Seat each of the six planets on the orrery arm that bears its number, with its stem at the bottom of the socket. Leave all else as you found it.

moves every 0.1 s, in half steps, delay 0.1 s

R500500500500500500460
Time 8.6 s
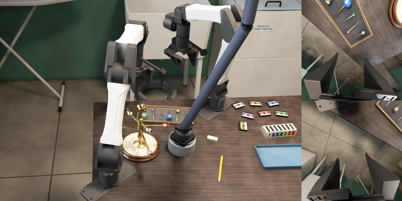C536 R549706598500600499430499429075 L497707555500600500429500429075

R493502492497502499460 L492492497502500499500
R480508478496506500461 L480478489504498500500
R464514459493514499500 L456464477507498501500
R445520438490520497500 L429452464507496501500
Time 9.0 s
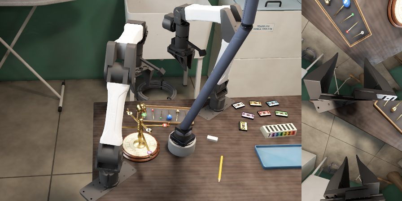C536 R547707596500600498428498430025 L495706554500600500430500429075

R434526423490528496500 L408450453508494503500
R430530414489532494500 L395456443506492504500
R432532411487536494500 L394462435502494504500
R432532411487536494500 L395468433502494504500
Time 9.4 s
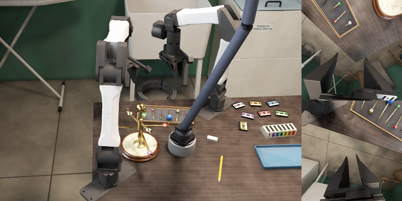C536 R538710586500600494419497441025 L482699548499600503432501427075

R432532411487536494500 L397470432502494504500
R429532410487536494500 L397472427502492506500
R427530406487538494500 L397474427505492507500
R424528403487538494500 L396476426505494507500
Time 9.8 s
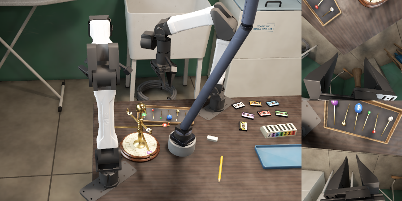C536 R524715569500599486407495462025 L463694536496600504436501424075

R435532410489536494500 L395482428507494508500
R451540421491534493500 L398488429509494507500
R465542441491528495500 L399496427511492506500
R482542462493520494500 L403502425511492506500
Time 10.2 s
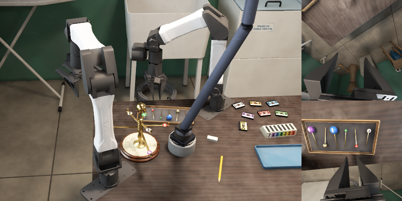C536 R513721555499598480401496483025 L445692525493599508439501421075

R494532479495512493500 L402508423512492508500
L404514423513494510500
R501512493 L406516424513494512500
L412514428513494512500
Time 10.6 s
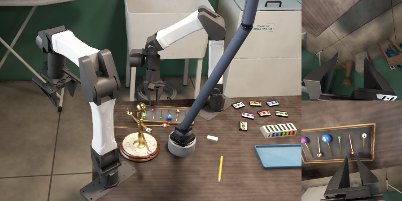C536 R511724552499598479401497490025 L430693514488598513442503418075

L426510439511494511500
L440504453509496507500
L462500470
hold
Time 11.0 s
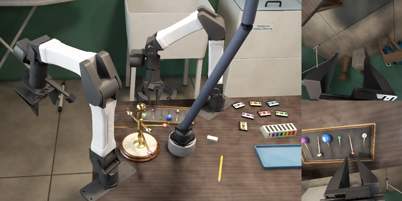C536 R512725552500598479401498490025 L417695504482597518445505417075

L493500494503500501500
hold
hold
R503508492 L497500499
R501512487496500500500
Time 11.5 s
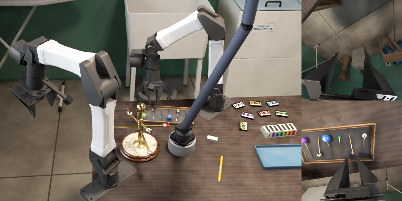C536 R512725552500598479401498490025 L415695502481596519445506416075

R499518481494500500500
R500526483
R499532487496502500500
R501530491
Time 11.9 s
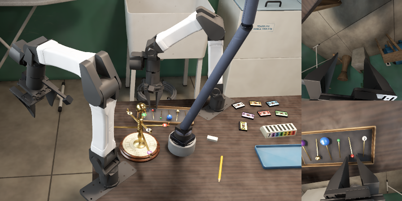C536 R511727551499597477401496490025 L414695501481596519445506416075

R501524493
hold
hold
R504508494497500499497
hold
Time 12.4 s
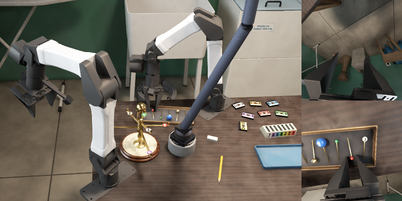C536 R511730550498597476400496491025 L414695501481596519445506416075

hold
R504508494499500498497
hold
R504510494499500498497
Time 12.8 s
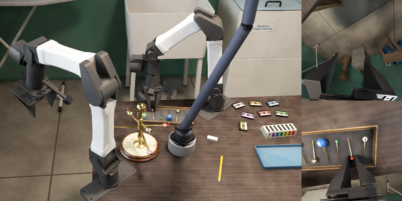C536 R511730550498597476400496491019 L414695501481596519445506416075

hold
R503508497499500498497
hold
R503508497499500498497
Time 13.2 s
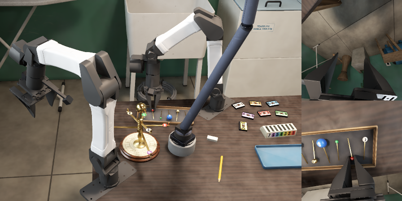C536 R511730550498597476400496491013 L414695501481596519445506416075

hold
R503508497499500498497
hold
hold
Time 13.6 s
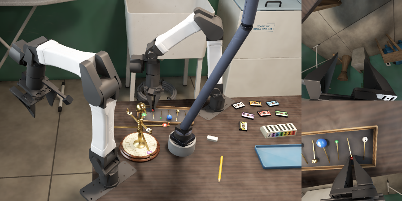C536 R511730550498597476400496491008 L414695501481596519445506416075

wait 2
R498484496503494507500
R495462493507486517500
R495450487511478526500
R496448480511472532500
R498452475512470534500
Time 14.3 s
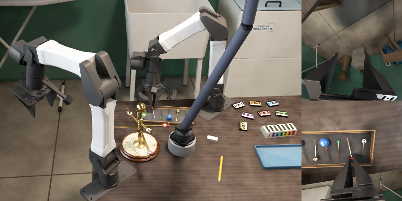C536 R510725549492597479402488483008 L414695501481596519445506416075

R501458471512470534500
R504464468514468533500
R504468468514468533500
R504470468512468534500
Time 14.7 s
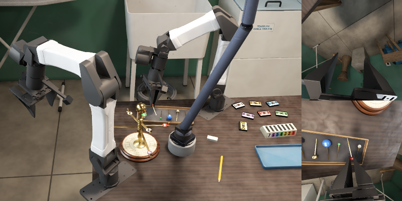C536 R510718544478596482409473468008 L414695501481596519445506416075

R502470469512468534500
R504470466512468534500
R504470466512468534500
R505470465510470535500
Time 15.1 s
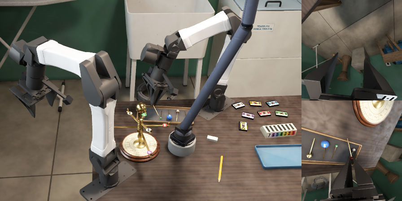C536 R510713539463591483423460450008 L414695501481596519445506416075

R505470465511470537500
R507468465511470537500
R506468463512468536500
R508468462512468536500
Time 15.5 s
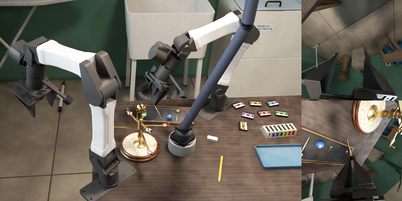C536 R511707532447582480445448434008 L414695501481596519445506416075

R511468463512468534500
R514466464510470535500
R512466465510470535500
R513466462511470537500
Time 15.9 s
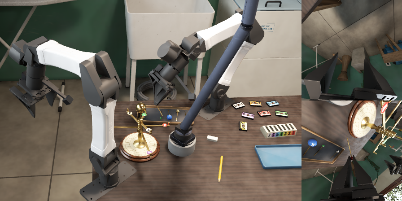C536 R513702527437573475465445424008 L414695501481596519445506416075

R513468462511470537500
R513466462511468537500
R513466462510468535500
R515464462510470535500
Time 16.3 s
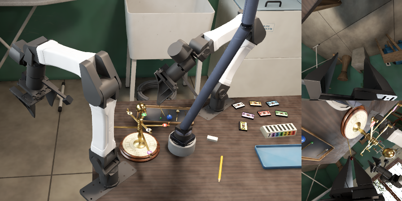C536 R515695520427560466494445416008 L414695501481596519445506416075

R518466460510470535500
R518466460511470537500
R518466458511470537500
R518466460511470537500
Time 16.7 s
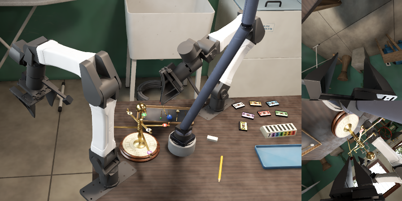C536 R518689513424547456520452415008 L414695501481596519445506416075

R518466460510470535500
R521468461511470537500
R521468461511472537500
R524472462511470537500
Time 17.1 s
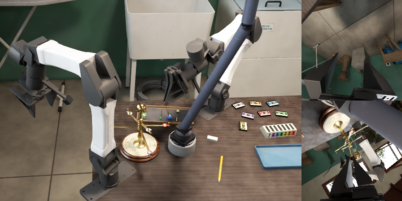C536 R521684506424535445543464418008 L414695501481596519445506416075

R526474463508470536500
R527478465509470537500
R526482468508470536500
R522490474508472536500
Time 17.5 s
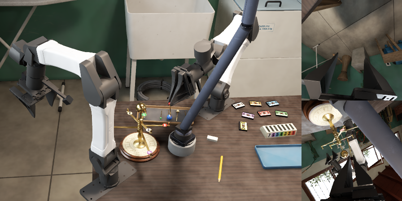C536 R524680501428524435560477424008 L414695501481596519445506416075

R518496480507474534500
R513502488507480527500
R509504494505484522500
hold
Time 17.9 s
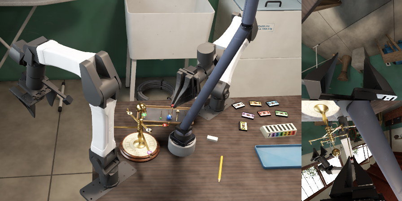C536 R527679498434514426574495433008 L414695501481596519445506416075

hold
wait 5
R494504500500502500500
R490508502500504496500
R484512504500506496500
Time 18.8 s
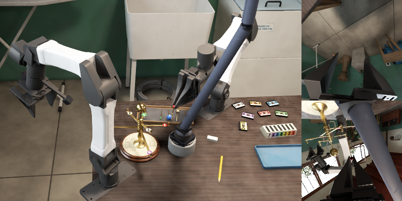C536 R527679497436513425576498435008 L414695501481596519445506416075

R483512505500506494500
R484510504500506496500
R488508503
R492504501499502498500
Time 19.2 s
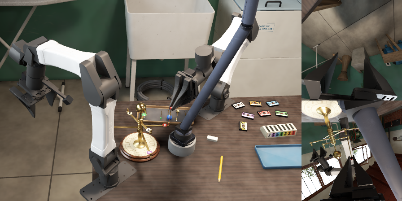C536 R525682498434516427574496433008 L414695501481596519445506416075

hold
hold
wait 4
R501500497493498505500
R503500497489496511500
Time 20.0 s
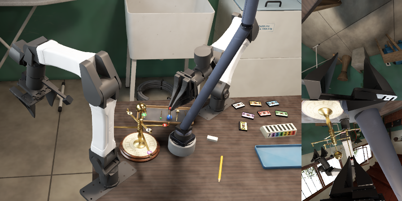C536 R525682499433517427573496432008 L414695501481596519445506416075

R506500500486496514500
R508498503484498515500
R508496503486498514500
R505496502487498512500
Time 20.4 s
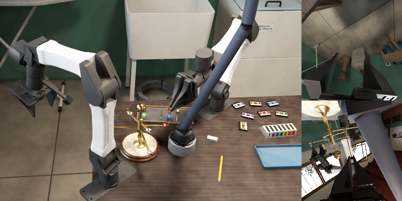C536 R525683498434508426574496433008 L414695501481596519445506416075

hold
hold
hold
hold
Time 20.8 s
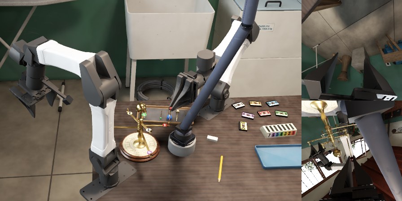C536 R526682499433502425575496433008 L414695501481596519445506416075

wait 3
R501500497498498501500
R498500496499500498500
R498502496
hold
hold
R501498497497500499500
hold
hold
R497498499
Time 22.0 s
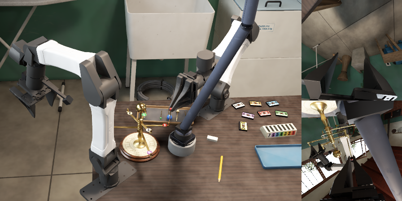C536 R525683498433502425574496433008 L414695501481596519445506416075

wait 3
R499498498500500500500
R497500497
R495506498502500499500
R496508495501500497500
R496508495501500497500
R496512495503500497500
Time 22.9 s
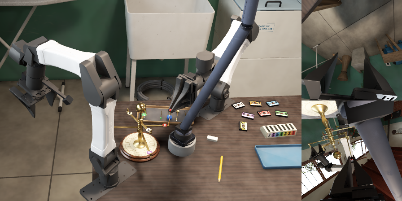C536 R525684498433504425574496433008 L414695501481596519445506416075

R497518497505500496500
R497518499505500496500
R500514500
hold
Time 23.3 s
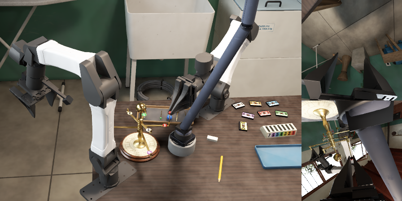C536 R525686497434506425575496433008 L414695501481596519445506416075

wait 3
R499504503500500500500
R499502503499500503500
R502510504500500500500
R503518503502500499500
R503518503
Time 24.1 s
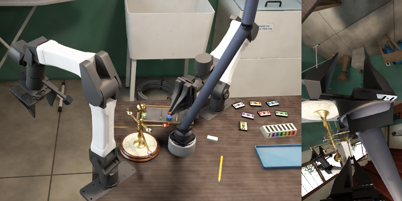C536 R525687497434506425575496433008 L414695501481596519445506416075

hold
hold
R502518504505500496500
hold
R502518504
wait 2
R501514502504500498513
R501510502502500499500
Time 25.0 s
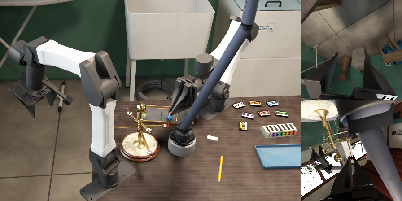C536 R525687497434505425575496434008 L414695501481596519445506416075

hold
hold
hold
hold
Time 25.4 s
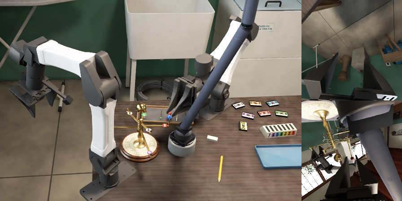C536 R525687497434505425575496434021 L414695501481596519445506416075

hold
R503496507506500500500
R505490513511500500500
R503496518524500497500
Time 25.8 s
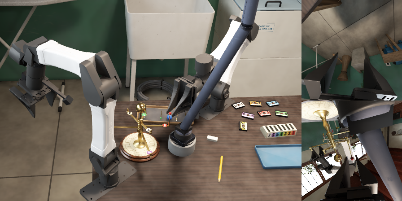C536 R525687497434505425575496434021 L414695501481596519445506416075

R498504520532500494500
R491514521539500491500
R488522524541502490504
R488532524543500489500
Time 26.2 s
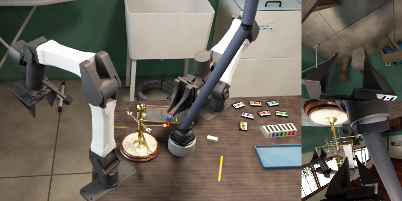C536 R525689501435522427575504434021 L414695501481596519445506416075

R492540527544498486500
R491544532544498486500
R495546535543496485500
R499548539543494485500
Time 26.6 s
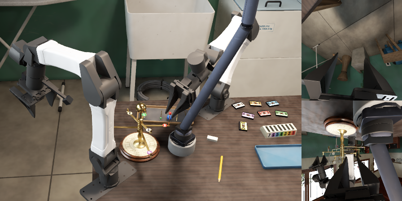C536 R524695504438541434576514437025 L414695501481596519445506416075

R503552544543494483500
R510556550543492483500
R517558553539490480500
R525556557539490478500
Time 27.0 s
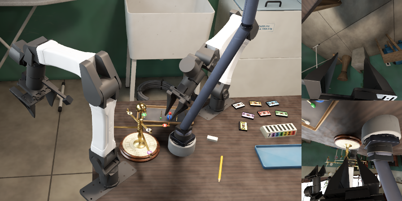C536 R525706512446565447580522445025 L414695501481596519445506416075

R530552557538490476500
R536544550537488474500
R538538547536486472500
R540530544537488474500
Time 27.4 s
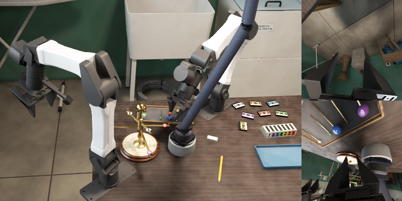C536 R530716522459582460587522455025 L414695501481596519445506416075

R540522544537488474500
R538514541537488474500
R537510537537486474500
R537506532535484475500
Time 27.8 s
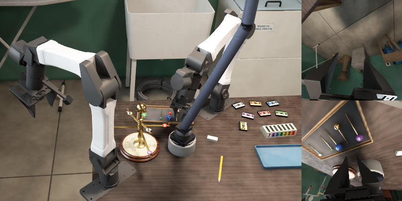C536 R537720529474593475592517464025 L414695501481596519445506416075

R534504531534484473500
R528504527533484476500
R522506523531486476500
R516510517527488481500
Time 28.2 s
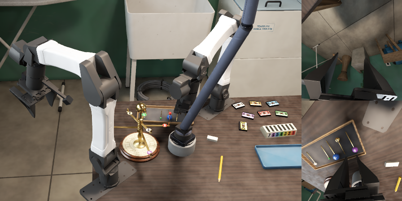C536 R544722535493600495597506476025 L414695501481596519445506416075

R510512513520490485500
R503510507
hold
hold
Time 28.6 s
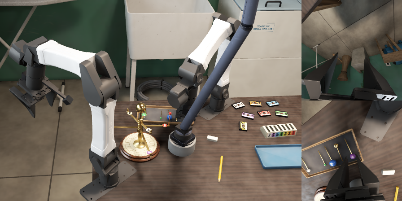C536 R547725538503600507598498481025 L414695501481596519445506416075

R497498499
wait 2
R500510494500496500500
R504522490498494496500
R504532490498494496500
R507538495
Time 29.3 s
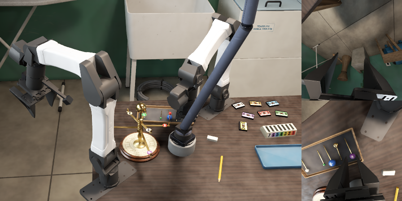C536 R547726537503600507598498482025 L414695501481596519445506416075

R506534500
R505524502499496498500
hold
hold
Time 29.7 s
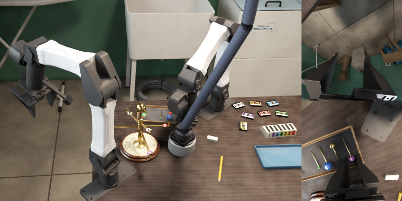C536 R547730536504600507599497483025 L414695501481596519445506416075

R504508500
R504508500499498498497
hold
R504508500501498497497
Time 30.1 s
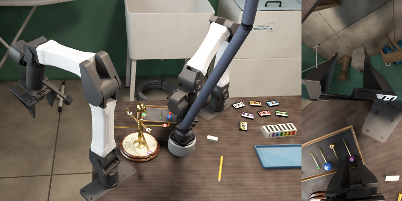C536 R547731536503600506599498484023 L414695501481596519445506416075

hold
R504508500499498498497
hold
R504508500499498498497
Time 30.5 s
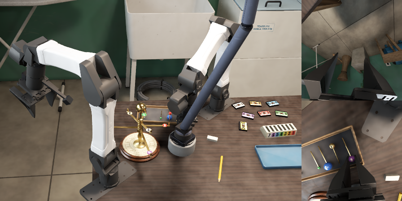C536 R547731536503600506599498484017 L414695501481596519445506416075

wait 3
R500482494494502502500
R492456486487506505500
R484422470474510511500
R473398455463514515500
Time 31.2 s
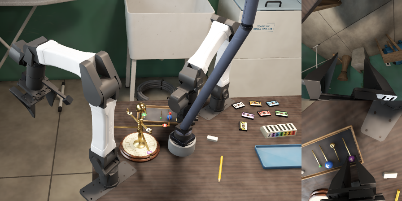C536 R547727536503600504598498482017 L414695501481596519445506416075

R468384448457516517500
R469382450457516517500
R468382453457516517500
R464382450457514517500
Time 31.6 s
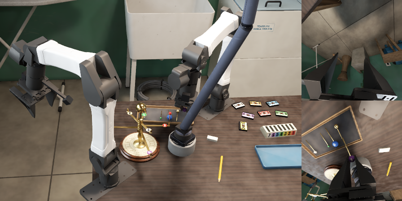C536 R541709527492598481597503474017 L414695501481596519445506416075

R459382441456514520500
R453380433458512524500
R446382425460512525500
R441384418463512526500
